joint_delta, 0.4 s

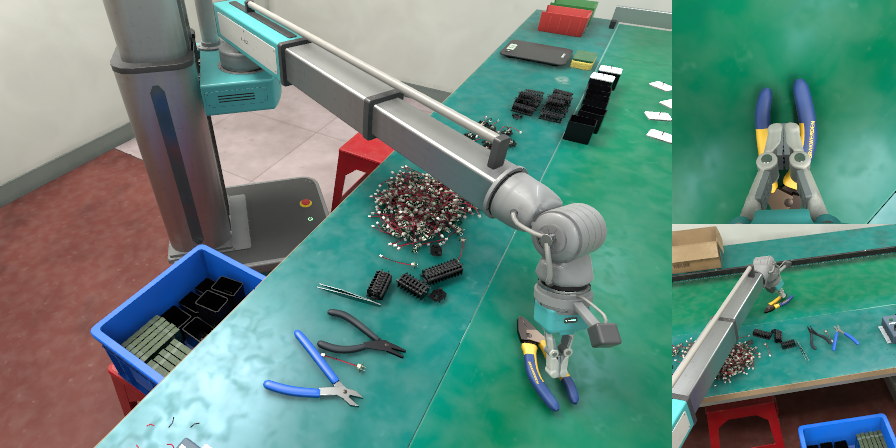R joints 70 294 260 -12 -67 -152, 392 -1056 784, -5 -43 -90, -99 11 1, 0. Torso joints 461. Camera 21 -1327 1343, 16 74 -65, 98 -22 -1

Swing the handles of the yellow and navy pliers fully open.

R500500500500500501500 T484
